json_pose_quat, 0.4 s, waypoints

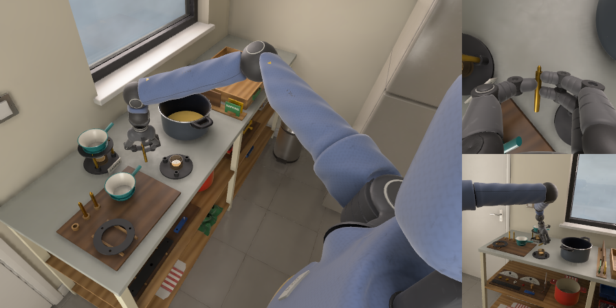R 960 -344 912, 26 -14 -96, -53 -85 -2, 4, tips 0 -15 158, 15 11 160, -15 12 160. Base. Camera 178 181 1825, 36 -59 -72, -80 -59 8
{"arm": {"position": [0.960, -0.344, 0.912], "rotation": [0.033, 0.951, -0.272, 0.146], "gripper": 0.004, "thumb": [0.000, -0.015, 0.158], "index": [0.015, 0.011, 0.160], "middle": [-0.015, 0.012, 0.160]}, "base": [0.000, 0.000, 0.000]}

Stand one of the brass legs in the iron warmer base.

{"arm": {"position": [0.928, -0.353, 0.950], "rotation": [0.080, 0.900, -0.243, 0.354], "gripper": 0.000, "thumb": [0.000, -0.004, 0.152], "index": [0.015, 0.002, 0.155], "middle": [-0.015, 0.003, 0.155]}}
